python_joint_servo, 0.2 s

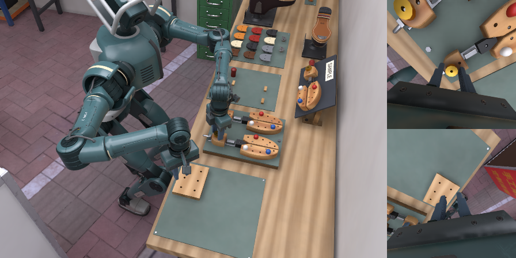R joints 120 78 -109 108 -81 99 -108, 393 -396 130, 0 0 -100, -67 -74 0, 26. L joints 94 -10 -93 67 95 -89 123, 440 -130 61, 0 0 -100, 72 -70 0, 35. Torso joints 261. Base. Camera 651 -991 1058, -23 63 -74, 94 33 -1
right.servo_j([2.101, 1.355, -1.895, 1.886, -1.405, 1.721, -1.884])
right.gripper.move(0.026)
left.servo_j([1.646, -0.169, -1.616, 1.173, 1.660, -1.548, 2.142])
left.gripper.move(0.035)
torso.move(0.261)
base.move(0.000, 0.000, 0.000)

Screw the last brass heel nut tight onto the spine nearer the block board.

right.servo_j([2.107, 1.353, -1.891, 1.883, -1.400, 1.730, -1.884])
left.servo_j([1.674, -0.171, -1.642, 1.171, 1.699, -1.531, 2.443])
torso.move(0.258)
